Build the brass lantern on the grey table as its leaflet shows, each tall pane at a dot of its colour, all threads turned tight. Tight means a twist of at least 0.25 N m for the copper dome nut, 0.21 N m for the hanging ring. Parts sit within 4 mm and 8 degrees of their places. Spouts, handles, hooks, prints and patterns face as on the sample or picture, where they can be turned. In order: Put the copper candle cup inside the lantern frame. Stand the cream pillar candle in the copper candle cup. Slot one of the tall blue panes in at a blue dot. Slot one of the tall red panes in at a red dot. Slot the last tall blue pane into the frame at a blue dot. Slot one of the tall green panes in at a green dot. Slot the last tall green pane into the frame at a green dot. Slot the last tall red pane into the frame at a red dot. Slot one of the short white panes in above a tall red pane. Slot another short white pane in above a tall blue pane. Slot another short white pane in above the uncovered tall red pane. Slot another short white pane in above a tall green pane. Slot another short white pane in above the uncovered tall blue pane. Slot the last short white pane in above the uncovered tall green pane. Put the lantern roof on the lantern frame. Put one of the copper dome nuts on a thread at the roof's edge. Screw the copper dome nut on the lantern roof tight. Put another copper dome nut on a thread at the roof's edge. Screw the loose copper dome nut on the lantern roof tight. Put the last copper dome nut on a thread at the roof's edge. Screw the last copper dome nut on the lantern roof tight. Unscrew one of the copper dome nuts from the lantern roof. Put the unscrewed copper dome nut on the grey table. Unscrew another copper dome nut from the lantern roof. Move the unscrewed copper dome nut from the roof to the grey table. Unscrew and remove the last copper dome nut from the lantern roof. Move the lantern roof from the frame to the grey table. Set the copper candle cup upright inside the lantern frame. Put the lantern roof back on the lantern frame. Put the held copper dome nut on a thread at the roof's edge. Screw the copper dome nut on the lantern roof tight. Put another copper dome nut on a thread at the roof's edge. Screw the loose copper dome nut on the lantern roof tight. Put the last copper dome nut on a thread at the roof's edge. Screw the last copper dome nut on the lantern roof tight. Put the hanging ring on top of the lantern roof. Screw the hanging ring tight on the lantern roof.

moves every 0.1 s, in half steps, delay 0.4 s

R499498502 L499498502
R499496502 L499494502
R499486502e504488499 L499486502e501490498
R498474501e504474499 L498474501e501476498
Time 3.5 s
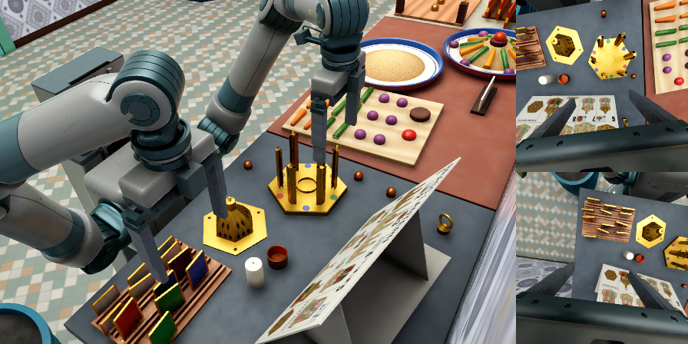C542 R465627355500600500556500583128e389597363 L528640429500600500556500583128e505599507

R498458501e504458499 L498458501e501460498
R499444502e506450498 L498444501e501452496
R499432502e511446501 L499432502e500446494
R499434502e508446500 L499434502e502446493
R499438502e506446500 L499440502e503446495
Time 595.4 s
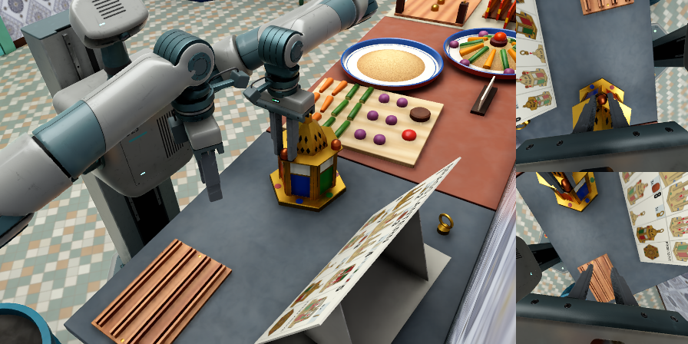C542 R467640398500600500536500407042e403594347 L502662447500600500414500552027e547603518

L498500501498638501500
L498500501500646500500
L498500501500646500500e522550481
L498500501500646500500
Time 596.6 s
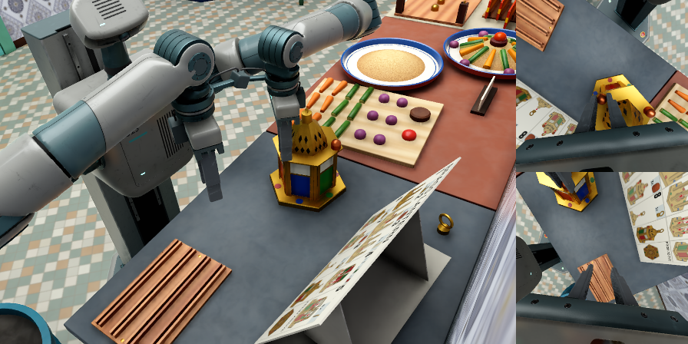C542 R467640398500600500536500407042e403594347 L502662447500600500470500595028e549609516

L498498501499368498500
L498498501498442501500
L498498501498530501488
L501500502500598500500e518536489
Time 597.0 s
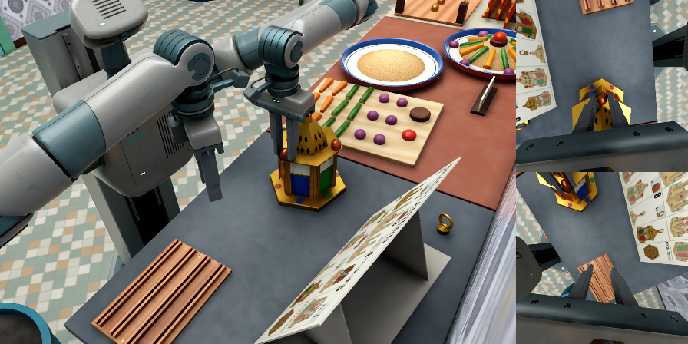C542 R467640398500600500536500407042e403594347 L502662447500600500415500552028e547604518

L498500501500628500500
L498500501500636500500
L498500501500638500500e520546482
L498500501500638500500
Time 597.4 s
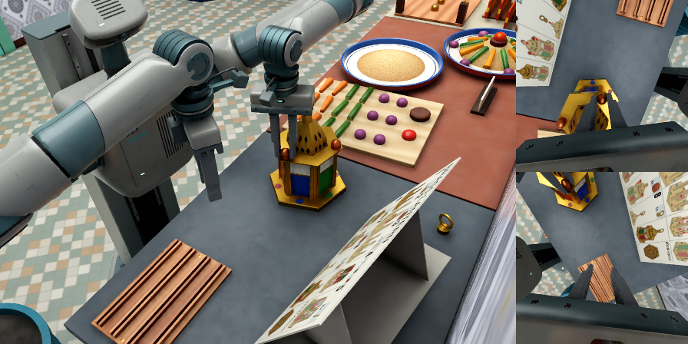C542 R467640398500600500536500407042e403594347 L502662447500600499404500528022e545599520

L498500501500630500500
L499500502500594500500
hold
hold
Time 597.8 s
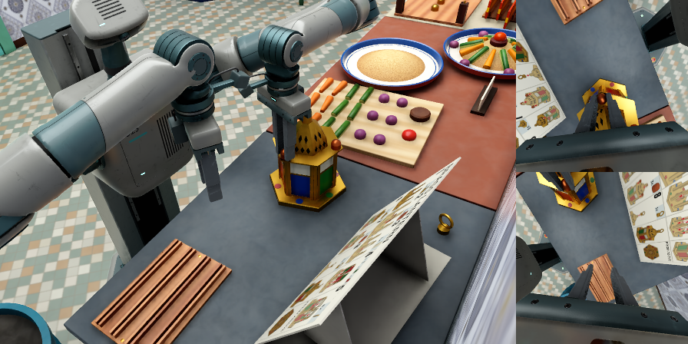C542 R467640398500600500536500407042e403594347 L502662447500600500449500586022e548606517

L499500502500504500500
hold
hold
L498500501500458500510e496484507
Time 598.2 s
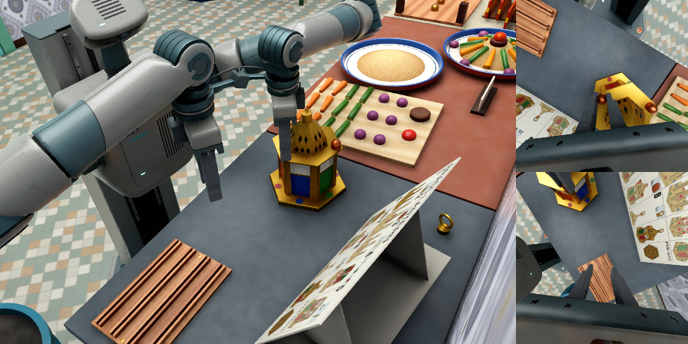C542 R467640398500600500536500407042e403594347 L502662447500600500498500600022e550612514

L498500501500414500506
L498498501500378500500
L498496501500366500500e485458519
L499496502500364500500
L498498501499364498500
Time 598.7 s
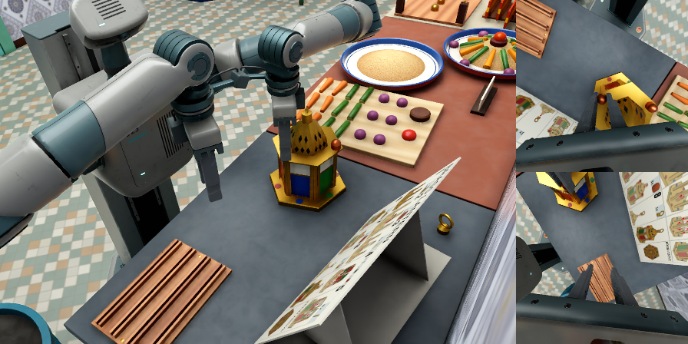C542 R467640398500600500536500407042e403594347 L502662447500600500494500600032e550612515

L498498501499364498500e480456518
L498498501499378498500
L498498501500452500500
L498498501498540501488
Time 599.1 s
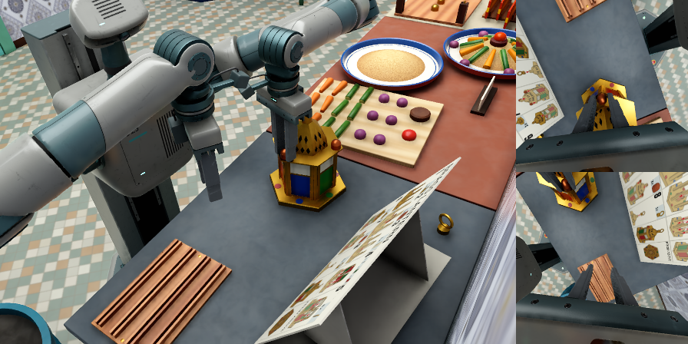C542 R467640398500600500536500407042e403594347 L502662447500600500424500564028e547603518

L499500502498608501500e520542488
L498500501498638501500
L498500501500646500500e520546482
L498500501500648500500
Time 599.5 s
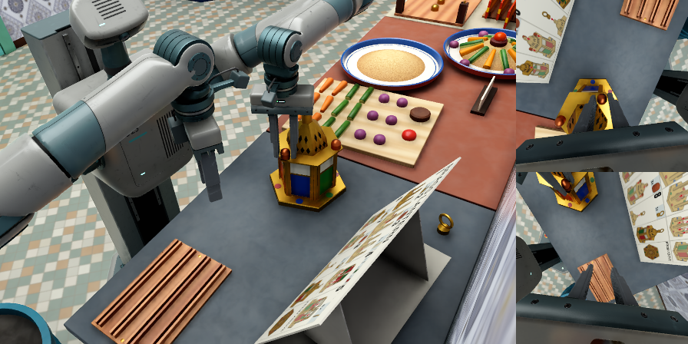C542 R467640398500600500536500407042e403594347 L502662447500600500401500516028e545600520

L498500501500648500500
L499498502500632500500e517546479
L499498502500554500500
L499498502500464500510
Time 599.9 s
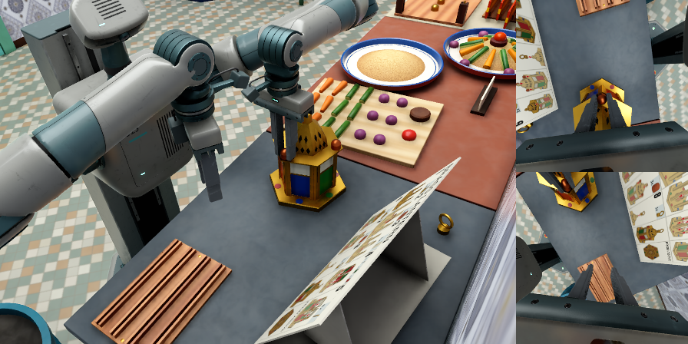C542 R467640398500600500536500407042e403594347 L502662447500600500430500572022e547605518

L499498502500392500505e488466518
L498498501500362500500
L498498501500354500500
L498498501500354500500e480454518
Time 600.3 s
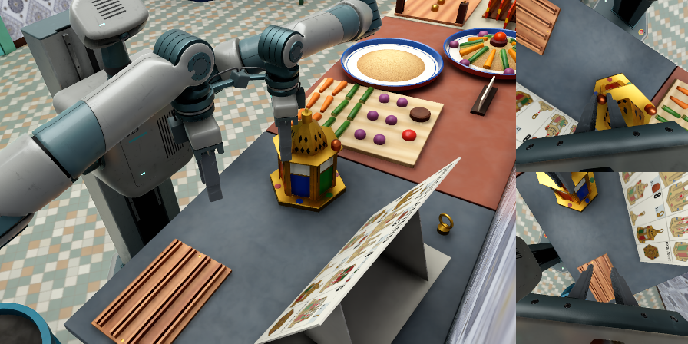C542 R467640398500600500536500407042e403594347 L502662446500600500495500600022e550612515

L498498501500354500500
L498498501499370498500
L498498501499446498500e493484506
L498498501500536500488
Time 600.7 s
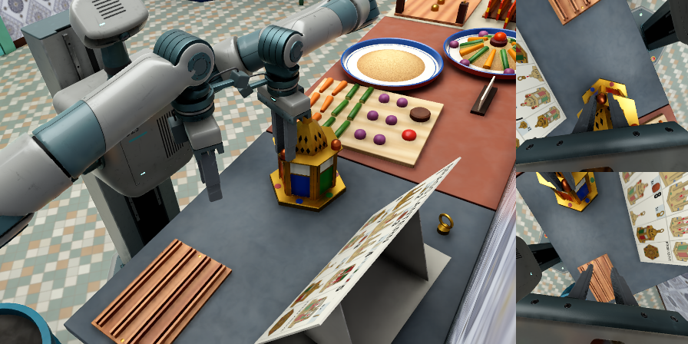C542 R467640398500600500536500407042e403594347 L502662447500600500434500575027e548606517

L498498501498606501500e518538489
L498500501498636501500
L498500501498646501500e520548482
L498500501500648500500
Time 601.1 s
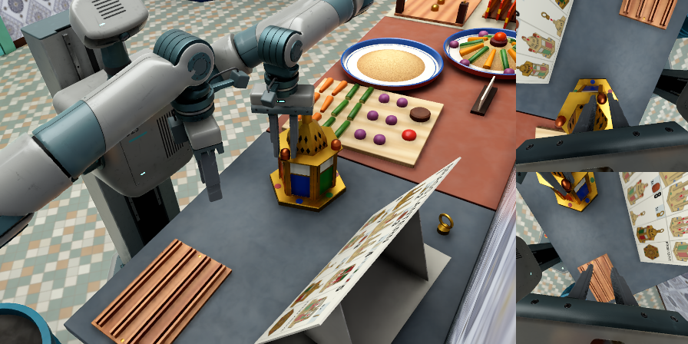C542 R467640398500600500536500407042e403594347 L502662447500600500401500516027e545599520

L498500501500648500504
L498500501500632500500e515544479
L498500501500554500500
L498498501500464500510
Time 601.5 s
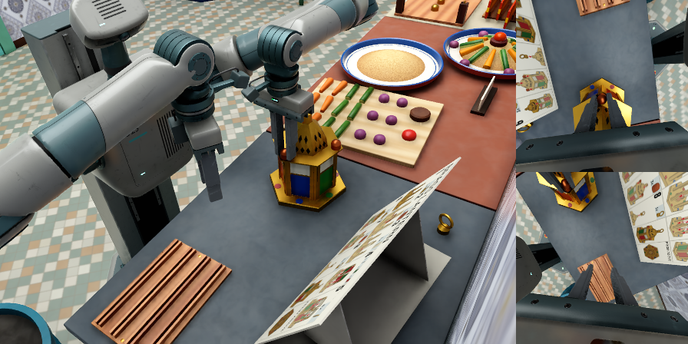C542 R467640398500600500536500407042e403594347 L502662447500600500430500572023e547605518

L498498501500392500505
L499498502500362500500e485458521
L499498502500354500500
L499498502500354500500
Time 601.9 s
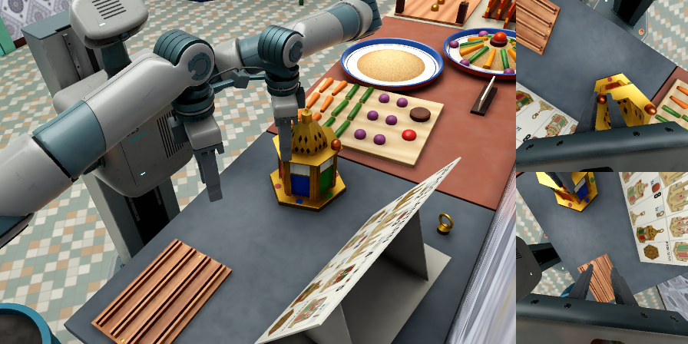C542 R467640398500600500536500407042e403594347 L502662446500600500493500600033e549611515

L498498501500354500500e478452519
L498498501500368500500
L498498501498444501500
L498498501498530501488
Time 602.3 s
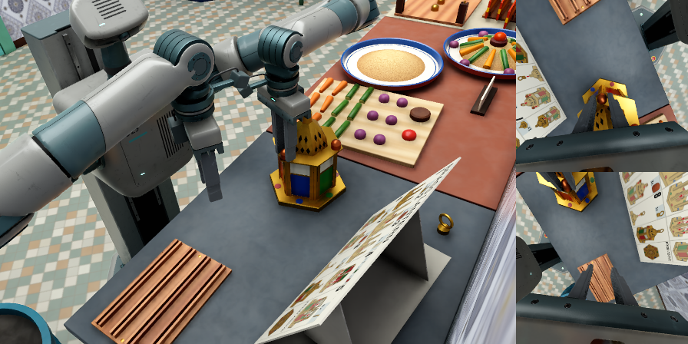C542 R467640398500600500536500407042e403594347 L502662447500600500427500568028e547604518

L498498501498598501500e517536487
L498500501500628500500
L498500501499636498500
L498500501500638500500e519546480
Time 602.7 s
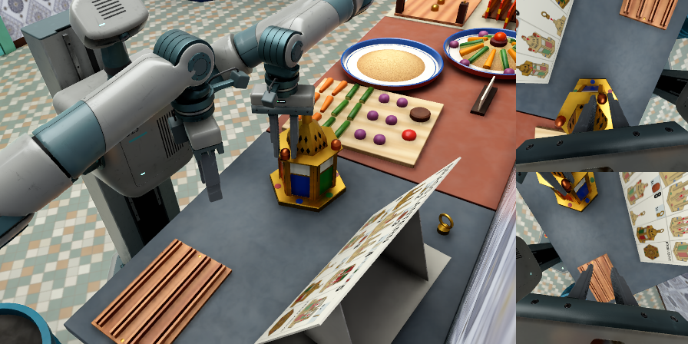C542 R467640398500600500536500407042e403594347 L502662447500600500401500514028e544599520

L498500501500638500500
L498500501500630500500
L498498501498594501500
hold
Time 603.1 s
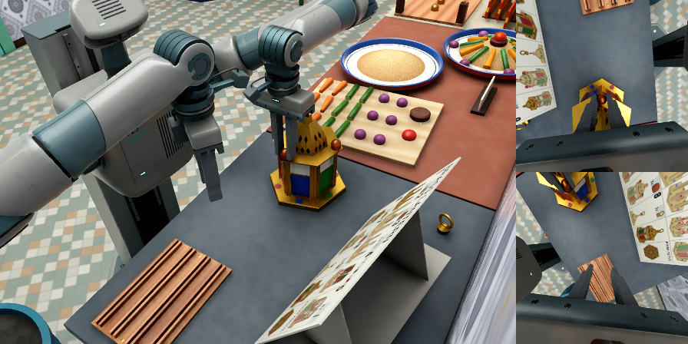C542 R467640398500600500536500407042e403594347 L502662447500600500434500575022e548607517

hold
hold
hold
hold
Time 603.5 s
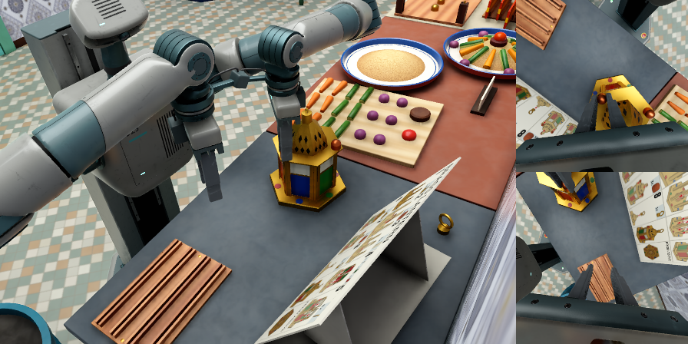C542 R467640398500600500536500407042e403594347 L502662447500600500491500600022e550612514

L498498501500458500510e494482510
L498498501500414500505
L499498502500378500500
L499498502499366498500
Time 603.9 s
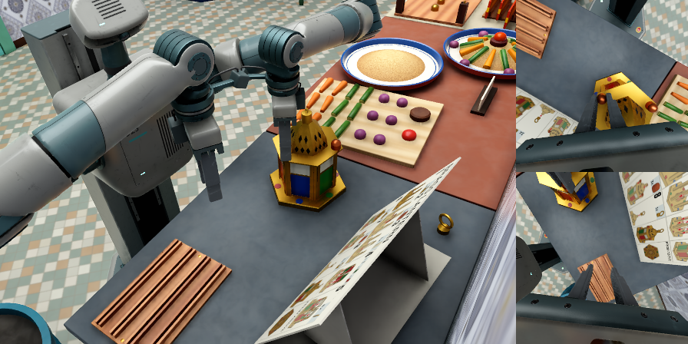C542 R467640398500600500536500407042e403594347 L502662446499600500498500600022e550613514

L499498502499364498500e483458519
L498498501499364498500
L498498501500364500500
L498498501500378500500e483462515
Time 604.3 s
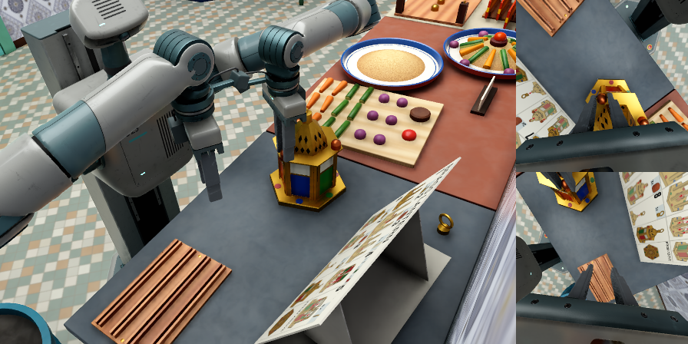C542 R467640398500600500536500407042e403594347 L502662447500600500445500584027e548607517

L498498501498452501500
L498498501498540501489
L498500501500608500500e519538486
L498500501500638500500
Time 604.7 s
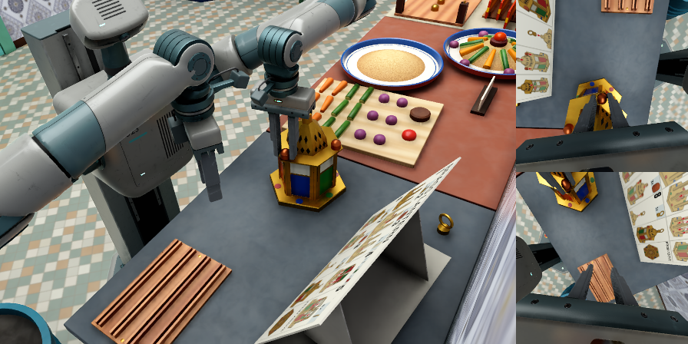C542 R467640398500600500536500407042e403594347 L502662447500600500405500531027e546602519

L498500501500646500500e519546480
L498500501500648500493
L498500501500648500504
L499500502500632500500e517546481
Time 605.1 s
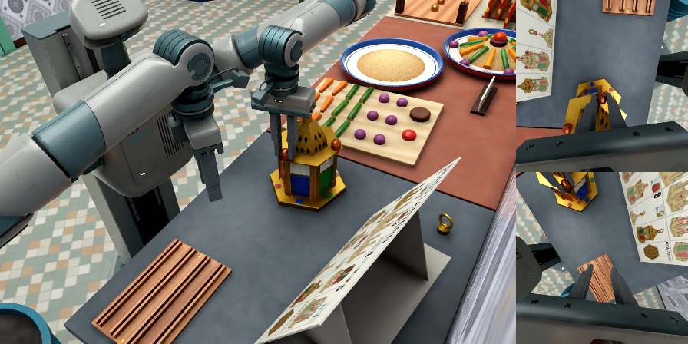C542 R467640398500600500536500407042e403594347 L502662447500600500412500547022e546602519

L499500502500554500500
L499500502500464500510
L499500502500392500505e488468518
L498498501500362500500
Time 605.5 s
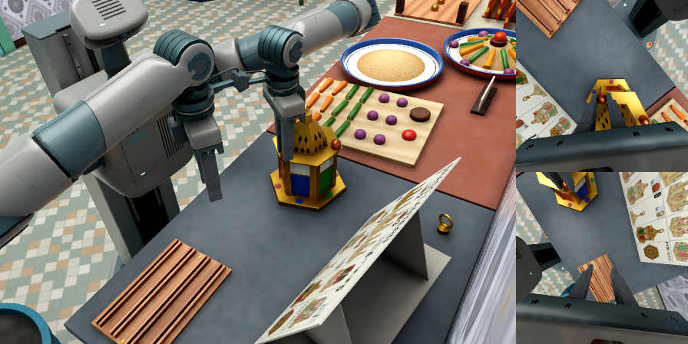C542 R467640398500600500536500407042e403594347 L502662446500600500485500599022e549611515

L498496501500354500500
L498496501500354500500e481454520
L498498501499354498500
L498498501499370498500
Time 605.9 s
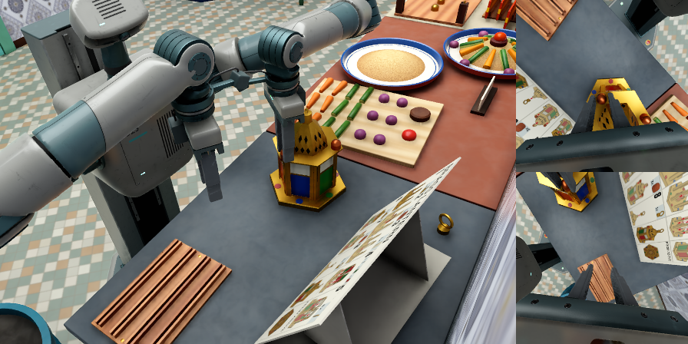C542 R467640398500600500536500407042e403594347 L502662447500600500451500587027e548608517

L498498501498446501500
L498498501498536501489e508514498
L498498501498606501500
L498500501500638500500
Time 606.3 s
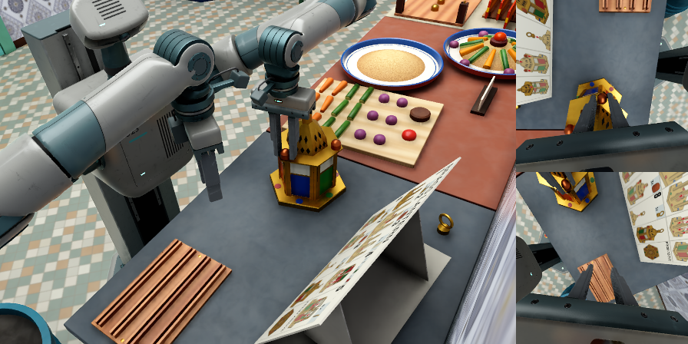C542 R467640398500600500536500407042e403594347 L502662447500600500403500524027e545600519

L498500501500646500500e521550479
L498500501500646500493
L498498501500646500500
L498498501500632500504e515542481
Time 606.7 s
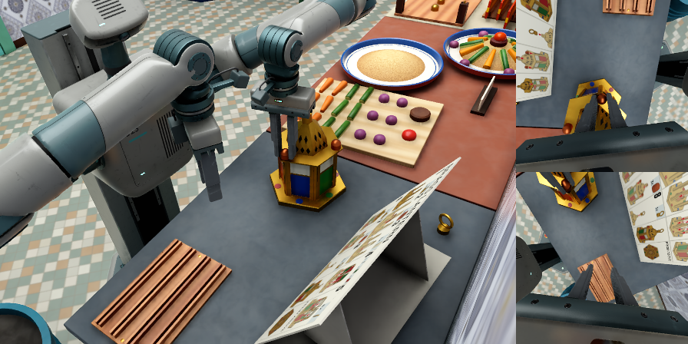C542 R467640398500600500536500407042e403594347 L502662447500600500412500547023e546601519

L498498501500554500500
L498498501500464500510
L499498502500394500505
L499498502500364500500e485460521
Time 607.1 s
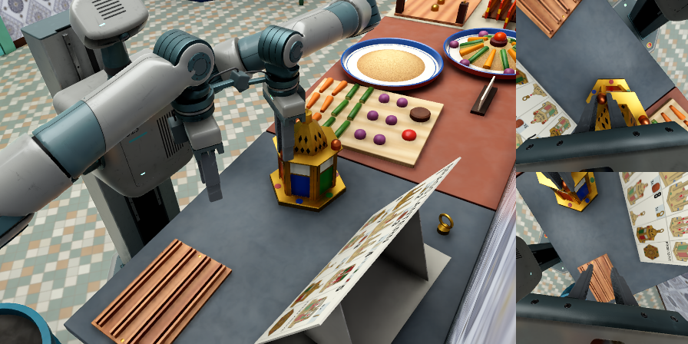C542 R467640398500600500536500407042e403594347 L502662447500600500485500599023e549611515

L498500501500356500500
L498498501500354500500
L498498501499352498500e478450519
L498498501499368498500
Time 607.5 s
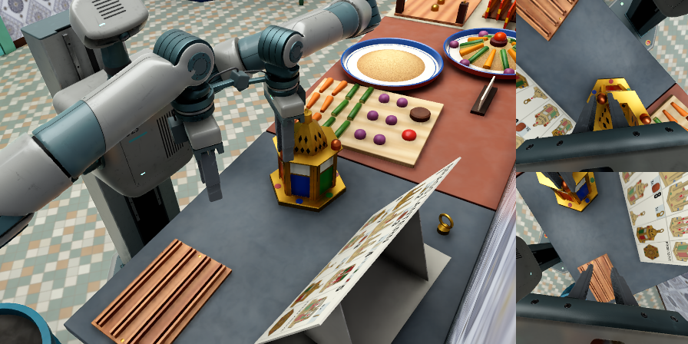C542 R467640398500600500536500407042e403594347 L502662447500600500461500592028e549610515

L498498501499442498500
L498498501498530501488
L498498501498598501500e518536491
L499500502498628501500
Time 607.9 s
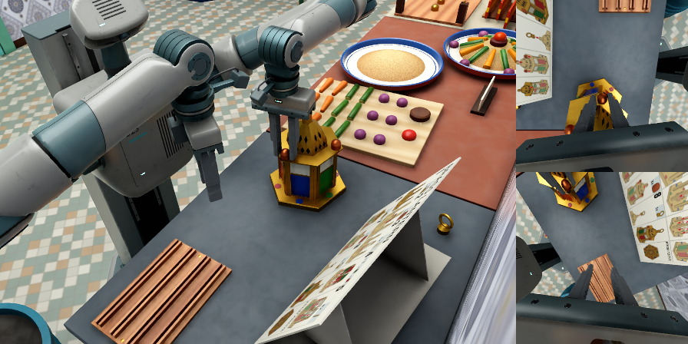C542 R467640398500600500536500407042e403594347 L502662446500600500406500533028e546602519

L499500502500636500500
L499500502500638500500e519548480
L499500502500638500500
L499498502500630500500
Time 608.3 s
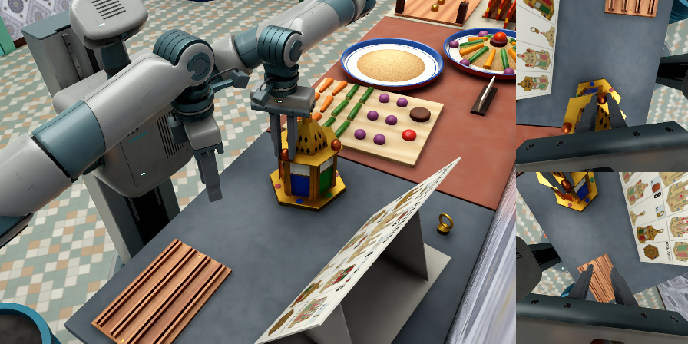C542 R467640398500600500536500407042e403594347 L502662446500600499410500544022e546601519

L499498502500594500500
hold
hold
hold
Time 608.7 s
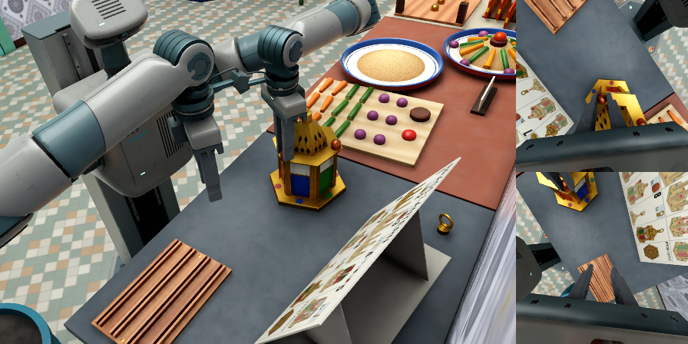C542 R467640398500600500536500407042e403594347 L502662446500600499467500595022e549608516

hold
hold
L499498502500456500510e494482508
L499498502500412500505
